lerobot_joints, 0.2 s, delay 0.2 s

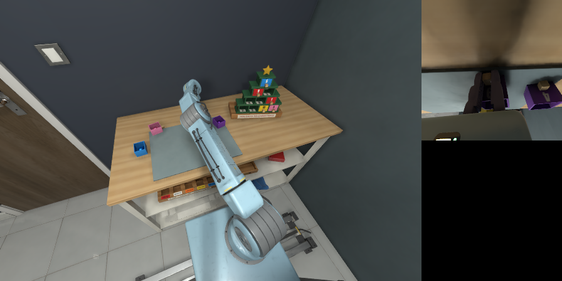R joints -15 70 -44 44 3 105 120, 723 8 24, -20 -4 -98, 22 -98 0, 14. Torso joints 440. Base. Camera 14 160 626, 63 -21 -75, -32 -95 0
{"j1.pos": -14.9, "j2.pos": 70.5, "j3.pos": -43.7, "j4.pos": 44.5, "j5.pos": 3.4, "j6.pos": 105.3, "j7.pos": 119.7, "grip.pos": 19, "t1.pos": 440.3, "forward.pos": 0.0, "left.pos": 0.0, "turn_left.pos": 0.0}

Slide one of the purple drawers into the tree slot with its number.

{"j1.pos": -14.8, "j2.pos": 69.8, "j3.pos": -43.8, "j4.pos": 43.9, "j5.pos": 2.4, "j6.pos": 106.8, "j7.pos": 119.2, "grip.pos": 0, "t1.pos": 440.3, "forward.pos": 0.0, "left.pos": 0.1, "turn_left.pos": 0.0}
